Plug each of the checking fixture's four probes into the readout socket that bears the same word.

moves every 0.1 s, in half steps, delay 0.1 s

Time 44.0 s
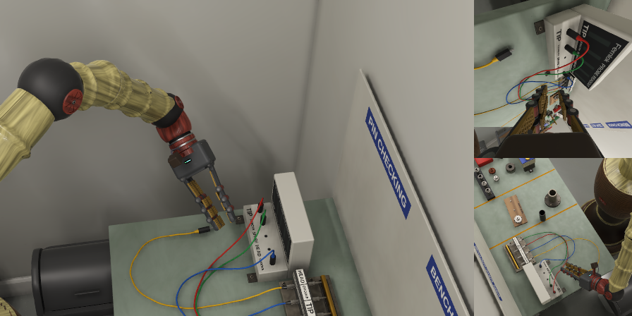C549 R501823484547559435583445510025e425708466

R475486515530528500500
R475490515530528500500
R477492514530528500500
R477494514528528501500
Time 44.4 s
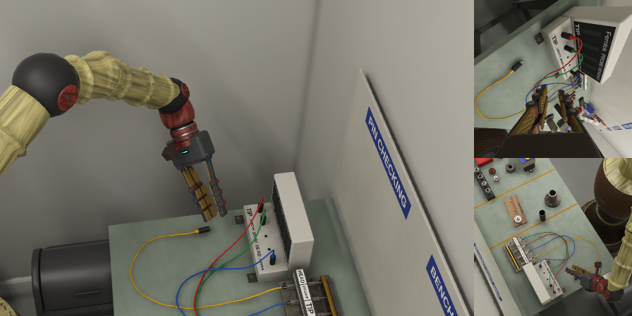C549 R496821488535573441582446482025e425702463

R479496513530528500500
R480498511530528500500
R482500508530528500500
R482502508530526500500
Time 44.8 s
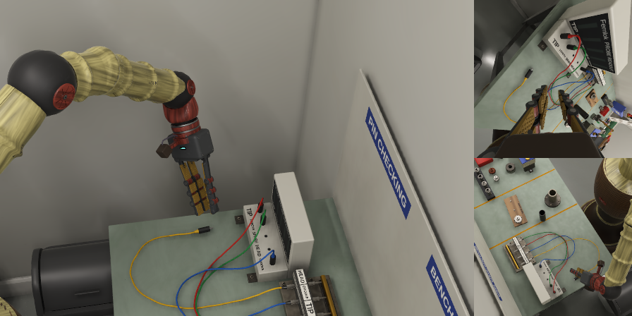C549 R492821492524584451575452454025e425697458

R484504508530526500500
R487506505530528502500
R489508504530528502500
R488512502528526501500
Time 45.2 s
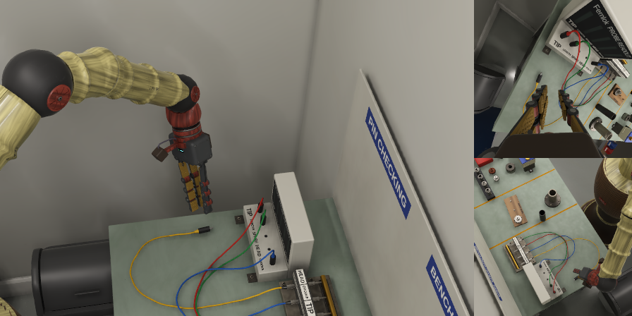C549 R489824494515594469561467428025e425691451

R490512501530526500500
R491516499530528500500
R495518498530528500500
R495524498530526500500
